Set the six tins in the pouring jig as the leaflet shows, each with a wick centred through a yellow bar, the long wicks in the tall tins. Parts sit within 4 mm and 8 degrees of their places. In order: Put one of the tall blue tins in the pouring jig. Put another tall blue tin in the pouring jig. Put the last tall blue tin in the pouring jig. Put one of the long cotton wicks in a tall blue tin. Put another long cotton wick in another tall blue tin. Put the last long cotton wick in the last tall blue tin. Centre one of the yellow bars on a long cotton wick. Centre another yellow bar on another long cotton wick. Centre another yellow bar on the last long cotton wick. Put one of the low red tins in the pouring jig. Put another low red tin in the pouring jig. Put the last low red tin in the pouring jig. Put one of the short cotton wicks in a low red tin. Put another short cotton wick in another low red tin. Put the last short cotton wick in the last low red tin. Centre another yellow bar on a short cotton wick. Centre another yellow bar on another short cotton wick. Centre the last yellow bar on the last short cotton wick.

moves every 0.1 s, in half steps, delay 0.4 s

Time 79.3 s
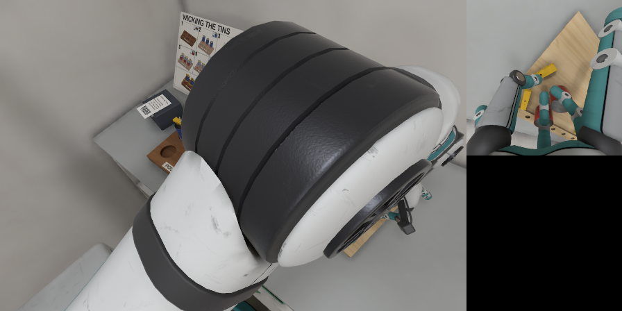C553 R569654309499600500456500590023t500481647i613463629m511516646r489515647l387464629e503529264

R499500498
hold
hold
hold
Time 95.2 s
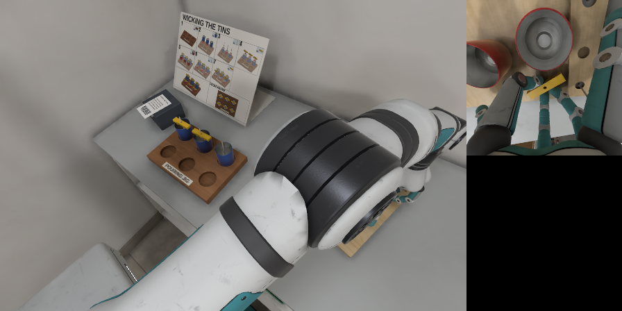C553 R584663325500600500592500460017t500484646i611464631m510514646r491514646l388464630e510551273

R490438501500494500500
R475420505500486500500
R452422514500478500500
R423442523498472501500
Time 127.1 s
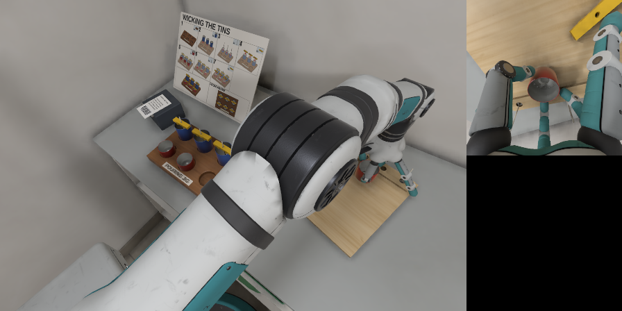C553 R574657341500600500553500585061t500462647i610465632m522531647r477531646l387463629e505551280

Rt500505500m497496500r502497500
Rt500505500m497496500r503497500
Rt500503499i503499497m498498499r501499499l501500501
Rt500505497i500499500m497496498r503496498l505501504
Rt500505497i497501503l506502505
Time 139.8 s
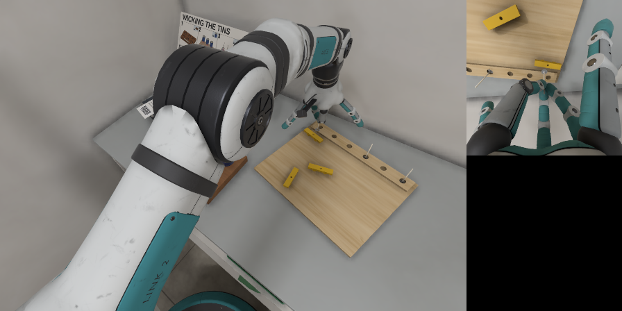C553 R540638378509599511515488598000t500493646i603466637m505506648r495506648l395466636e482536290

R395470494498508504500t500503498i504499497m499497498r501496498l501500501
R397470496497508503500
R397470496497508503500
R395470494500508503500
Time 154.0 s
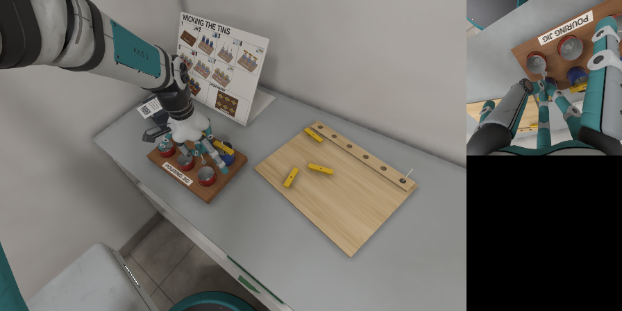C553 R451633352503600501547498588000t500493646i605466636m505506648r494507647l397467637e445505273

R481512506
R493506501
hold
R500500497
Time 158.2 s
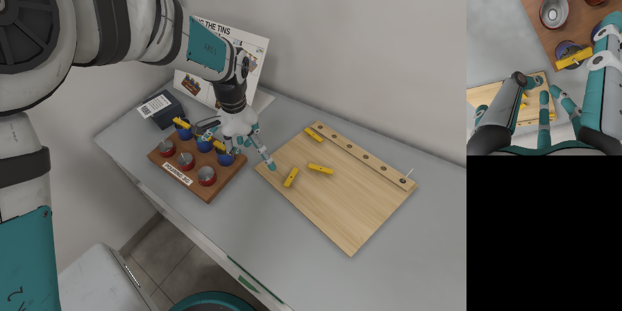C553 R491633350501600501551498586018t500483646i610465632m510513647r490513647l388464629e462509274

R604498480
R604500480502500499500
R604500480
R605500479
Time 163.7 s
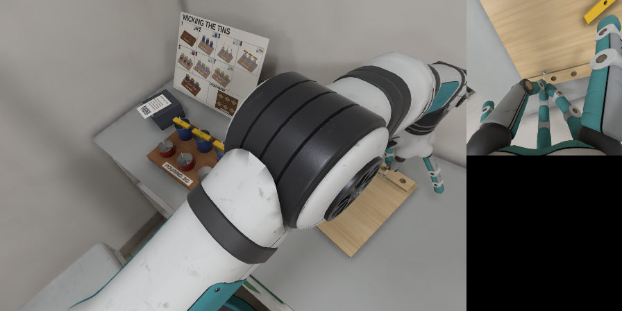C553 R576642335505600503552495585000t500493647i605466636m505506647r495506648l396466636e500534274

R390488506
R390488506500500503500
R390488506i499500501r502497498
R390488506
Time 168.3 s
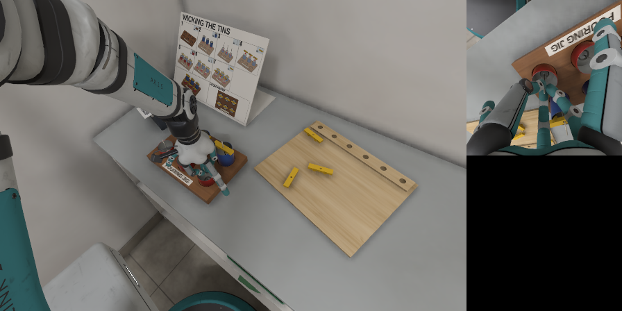C553 R456648344501600501553499585004t500492647i604466636m507508647r492508648l397466636e448508277

R578466502499498498500i503499497
R602486503499496498500i502499498l497499497
R609500502500496500500i502499498
R611508501500496500500i504499496
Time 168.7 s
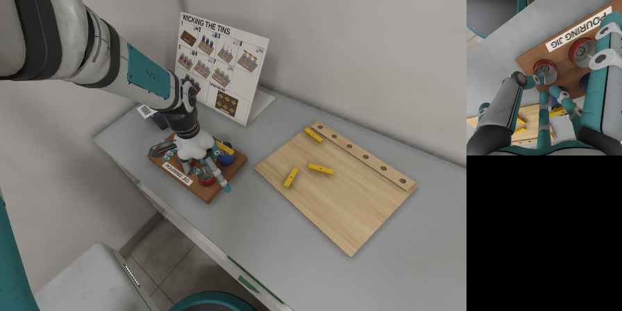C553 R460641344501600501553499585024t500480647i611464631m512516646r488516647l390464632e449505272

R611510501500496500500
R609512502500496500500
R610512504500496500500
R609512502502496499500i502499498
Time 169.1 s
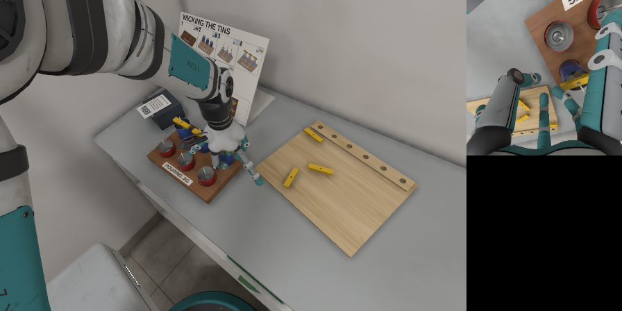C553 R483640345501600501550499586029t500477647i610464631m513518646r487518647l387463629e459508274

R609512502500496497500
R609512502499496498500i504499496
R609516502500496500500i503499497
R603522502502496499500
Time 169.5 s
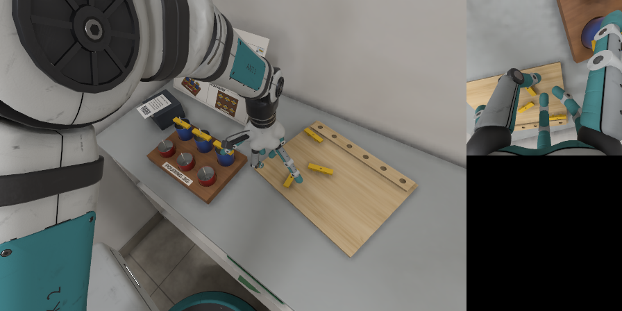C553 R507643346500600500547500588029t500477647i610464632m513518646r487518647l387463629e470514277

R592526501502496499500i503499497
R571530500
R552532500500498500500
R531530500
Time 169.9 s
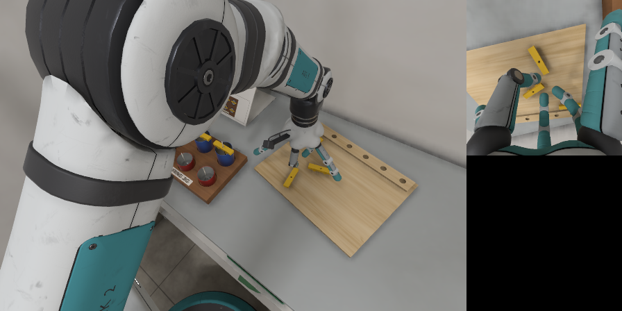C553 R531647347500600500544500590029t500477647i611464631m513518646r487518647l387463629e482524280

R516524497502498499500
R506514498
hold
hold
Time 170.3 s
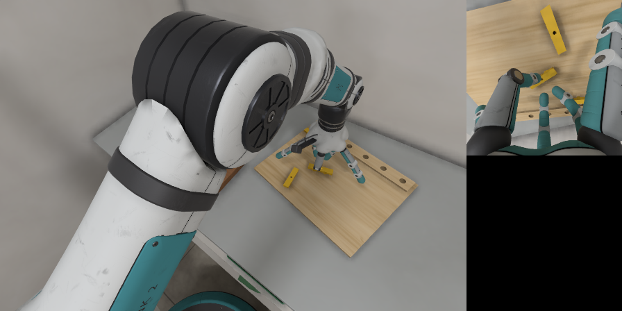C553 R543654348499600499543501590029t500477647i612464630m513518646r487518647l387463629e490533283

R499498498
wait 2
R500498497
hold
R500500497
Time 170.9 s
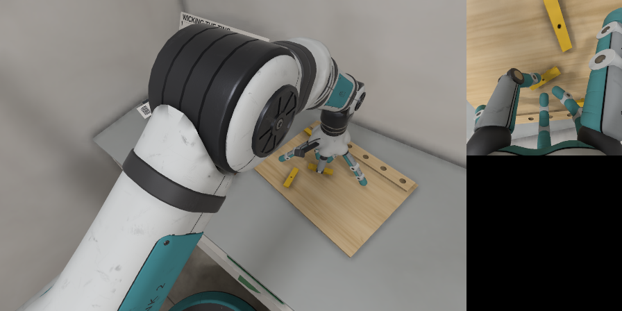C553 R544656348500600500542500591029t500477647i612464630m513518646r487518647l387463629e491535283

R500512497
R500524497
R500526497
R500522497
R500512497
R500504497
R500500497
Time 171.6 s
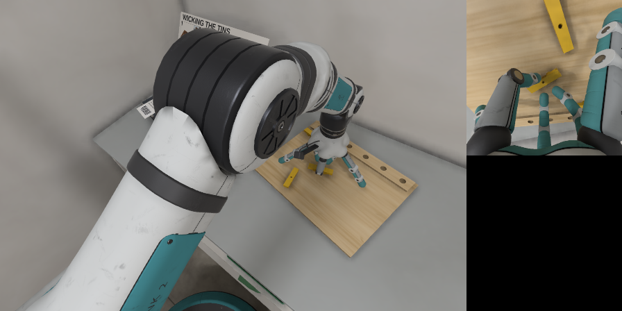C553 R544660348500600500542500591029t500477647i612464630m513518646r487518647l387463629e492537284

hold
hold
Rt500502500i501500499m499499500r502498500
Rt500505500m497496500r504495500
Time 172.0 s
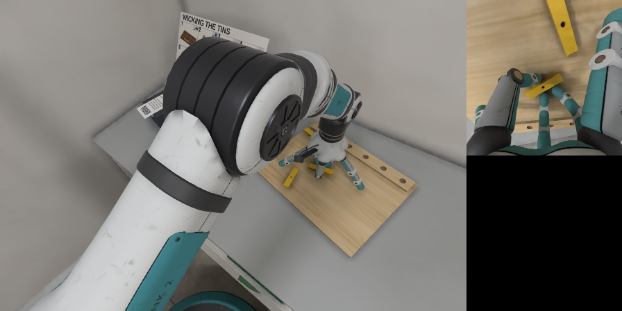C553 R544663348500600500542500591029t500477647i612464630m513518646r487518647l387463629e492538285

Rt500508500m495493500r505493500
Rt500506500m494491500r503495500
Rt500505500m497496500r504495500
Rt500501499m500499499r501498499
Rt500504498i501500499m499499498r502497498l502501502
Ri499500500l504501504
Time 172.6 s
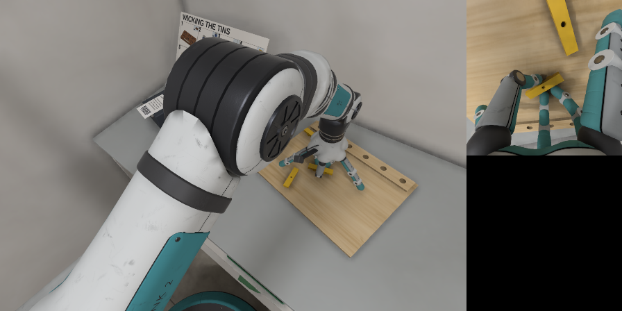C553 R544663348500600500542500591019t500483647i611464631m510514647r490514647l387463629e492538285

R499494498i499500501l505502504
R499474498t500503498i499500500l506502505
R499452498
R492428499
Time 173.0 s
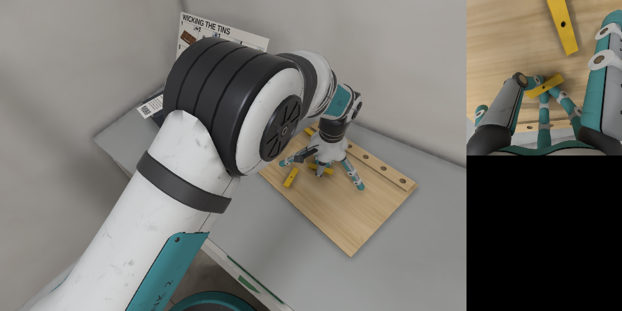C553 R544663348500600500542500591016t500484647i610464632m509513647r491512647l388464630e492538285

R479414502i497501502
R458410506499502498500
R441416511499504498500
R424432515498506501500t500503499m500498499l501500501
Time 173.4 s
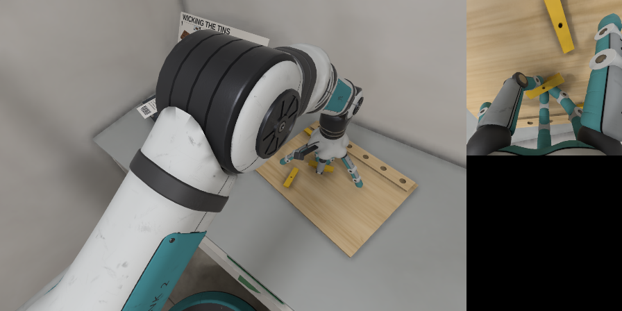C553 R543656348500600500542500591016t500484647i608465633m509513647r491513647l394465635e490533282

R412450517500506503500
R403470519500506503500
R397482521500506500500
R395488521500506500500
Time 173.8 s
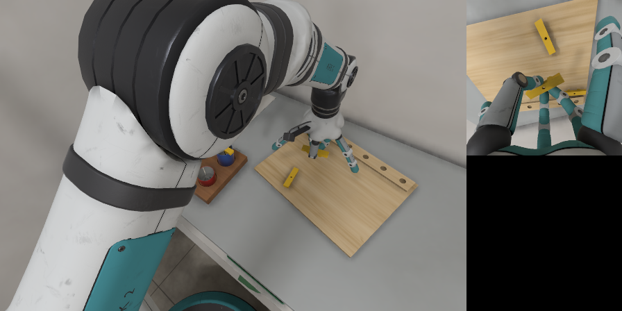C553 R533638350501600500544499590016t500484647i605466635m509513646r491513647l394466635e480521279

R396490520500506500500
R398492518501506502500
R397492521500506503500
R397490521
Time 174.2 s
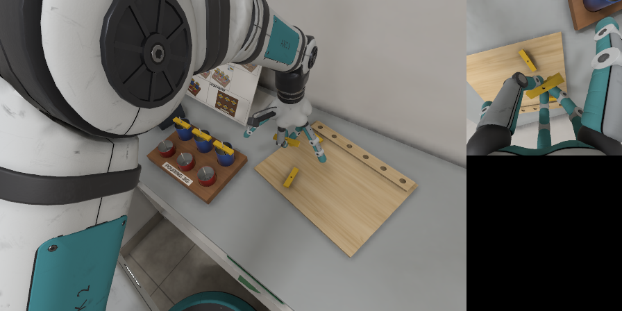C553 R512632355501600500548500587016t500484647i605466635m510513646r491513647l395466636e469515278

R395492521500504500500
R396492520500506500500
R396492520501506502500
R397490521501506502500m500498500r500497499
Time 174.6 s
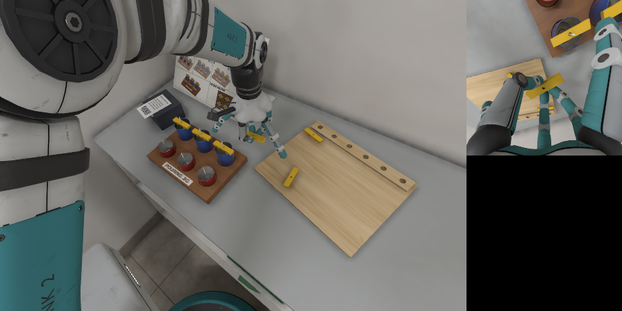C553 R489631360500600500552500585016t500484647i605466635m510513646r491513647l395466636e460512279

R397490521501506502500
R396492520500506500500
R396494520500506500500
R397496521501506502500
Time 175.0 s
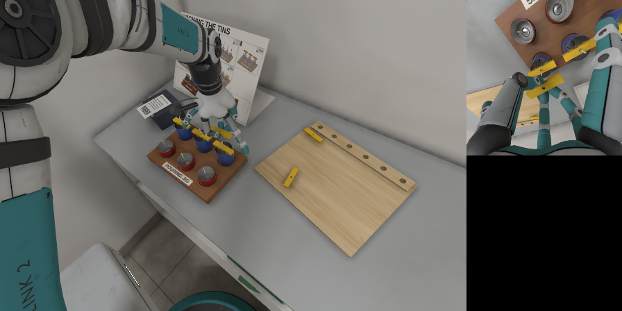C553 R466629365501600500556500583016t500484647i605466635m510513646r491513647l395466636e450511280

R399502520
R405514518500504503500
R416526516500506500500
R439536512
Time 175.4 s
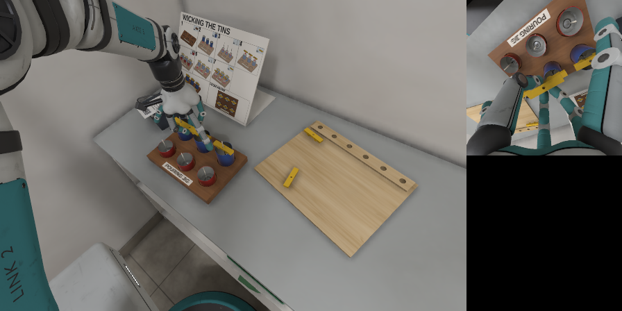C553 R444628370501600500560500580016t500484647i605466635m510513647r491512647l395466636e441513283

R461540507501502502500
R483534501501502502500
R493526498501502502500
R497512497
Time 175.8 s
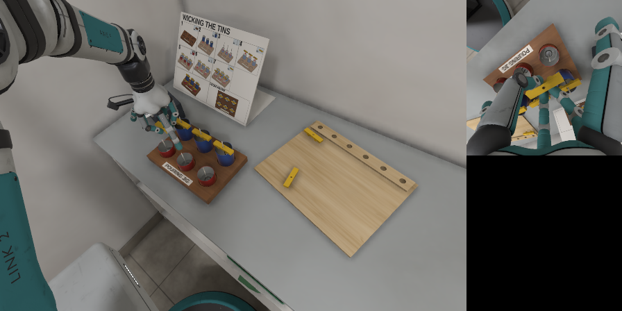C553 R424633374501600499563500578016t500484647i605466635m510513647r491512647l395466636e434518288

R500504497
hold
R500498497
hold
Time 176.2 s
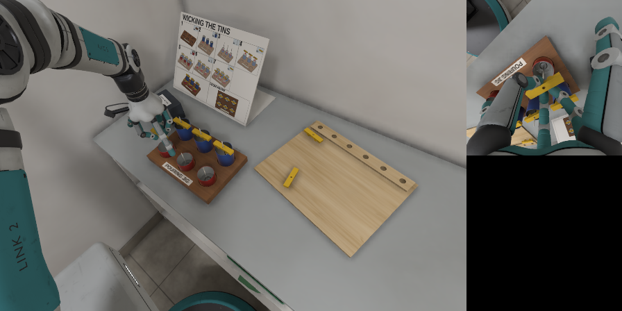C553 R420640375500600500564500577016t500484647i605466635m510513647r491512647l395466636e432521290

hold
R500514497
R502530496
R500538494
R500536494
R499532496
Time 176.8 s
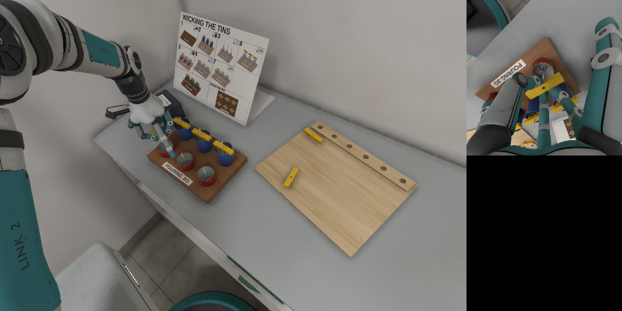C553 R420640375500600500564500577016t500484647i605466635m510513647r491512647l395466636e432521291

R500524497
R500514497
R500504497
R500500497
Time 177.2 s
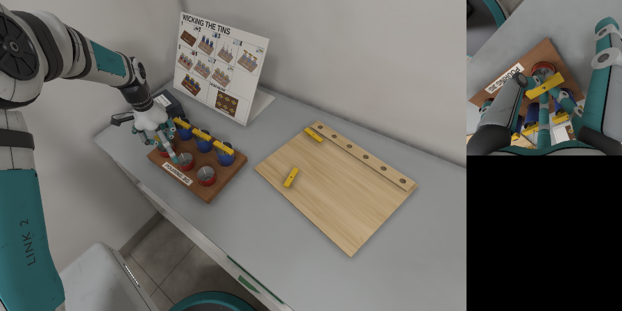C553 R421649374500600500564500577016t500484647i605466635m510513647r491512647l395466636e432525294

hold
R500498497500498500500
hold
hold
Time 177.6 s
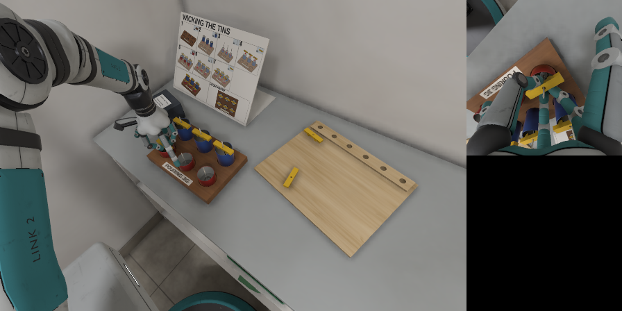C553 R421652374500600500564500577016t500484647i605466635m510513647r491512647l395466636e432526294

Rt500503499m500499499r500498499
R500496497t500501500r500499500
Rt500499500m500501500r500501500
R500498497m501501500
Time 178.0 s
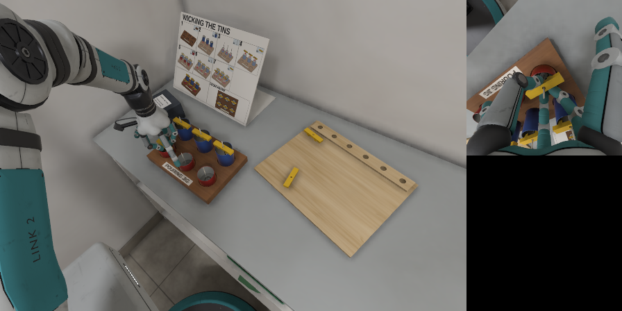C553 R421652374500600500563500578016t500484647i605466635m510513647r491512647l395466636e432526294

R500498497t500499499r499501499
R500492497t500499500m501501500r499501500
R500470497t500498500m502502500r498502500
R500446497i501500500r498502500
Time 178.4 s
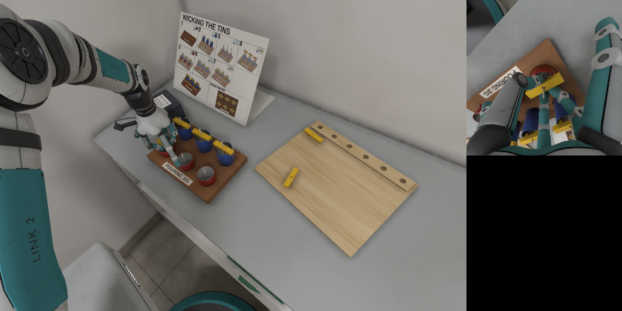C553 R421652374500600500563500578017t500482648i605466635m510513647r490513647l395466636e432526294

R506424495t500499500i504499497m501501500l496499497
R518414490500504500500i506498496l494498495
R545422483500516500500i505498495r500501500l494498495
R570442475500528500500i504498496l496499496
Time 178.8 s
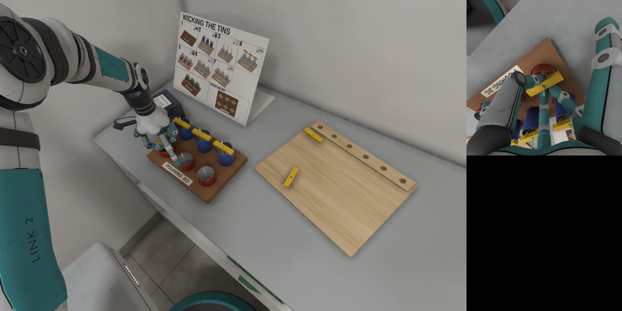C553 R421648375500600500563500578021t500481647i605466635m511515647r489514647l395466636e432523292

R586466469500534500500t500501499l497499497
R592484467500536500500i502499498
R594496465499538498500
R594502465499538498500
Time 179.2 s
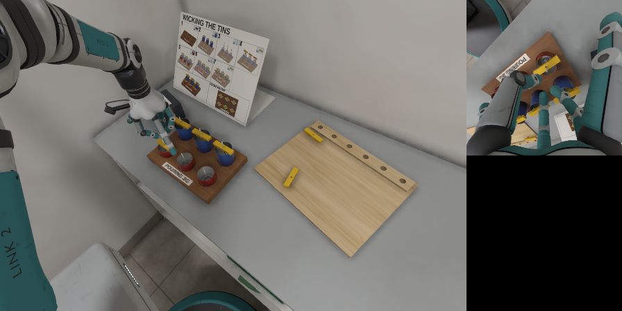C553 R427632372500600500569500572023t500480647i610464631m512515647r488515647l390464631e437514284

R595506467500536500500
R597508466500536500500
R595508464499536498500
R594508465500536497500
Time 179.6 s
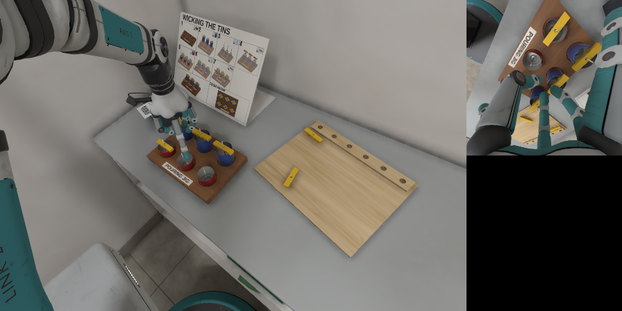C553 R447629366500600500586500551022t500481646i612463629m512515647r489516647l390464632e445510279

R594508465502536499500
R594506465500536500500l496499496
R594506465500536500500
R594508465499536498500l497499497
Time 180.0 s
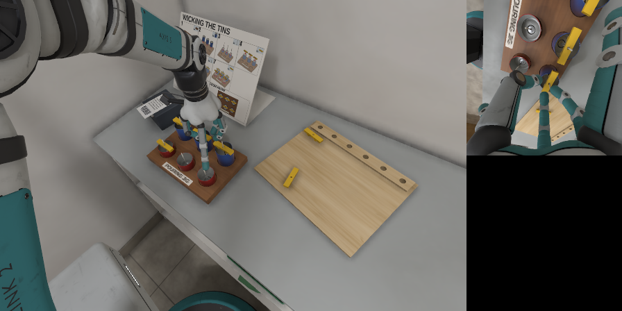C553 R468631359500600500597500526022t500481646i612463629m512515647r489516647l390464632e453509277

R594510465499536498500
R592514467502534499500
R591522468502534499500l496499496
R586532469499536498500
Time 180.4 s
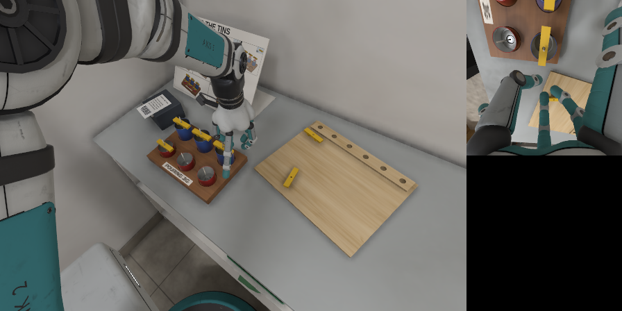C553 R489633352499600500600501498022t500481646i612463629m512515647r489516647l390464632e462509275

R575548471499536498500
R562560477502532499500
R538562483502528499500
R521556490500524500500l497499497
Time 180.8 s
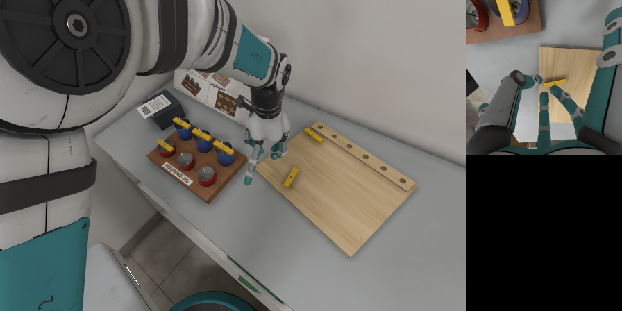C553 R509638345499600500596501472022t500481646i612463629m512515647r489516647l390464631e471513275

R509542495500518497500
R505528496500512497500
R499514496
R500504497
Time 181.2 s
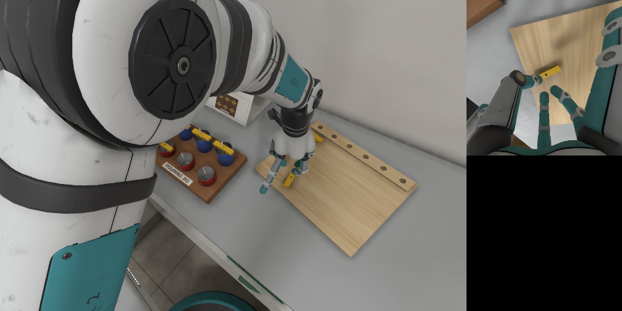C553 R520650341499600500587501450022t500481646i612463629m512515647r489516647l389464631e479520279

hold
hold
hold
R500512497t500496500m502503500r498502500
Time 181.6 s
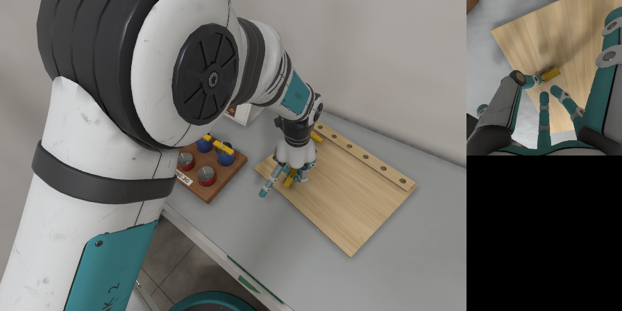C553 R521656341500600500583500444022t500481646i612463629m512515647r489516647l388464630e480522280

R499526496
R499528496
R499520498
R499512498
R500506497
